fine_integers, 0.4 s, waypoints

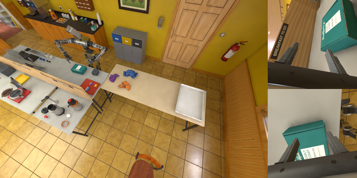R 430 -158 196, 0 1 -100, -100 -2 0, 70. L 380 197 207, 64 -75 -19, -24 4 -97, 70. Base. Camera 1524 1634 1733, -48 -17 -86, -31 95 -1
42994,-15812,19630,-22383,21928,87,7022,37956,19706,20749,-9167,19834,-17416,7026,0,0,0

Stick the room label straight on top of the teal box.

43061,-15800,19606,-22414,21978,62,7022,37951,19841,20707,-9186,19821,-17432,7026,-15,-3,5
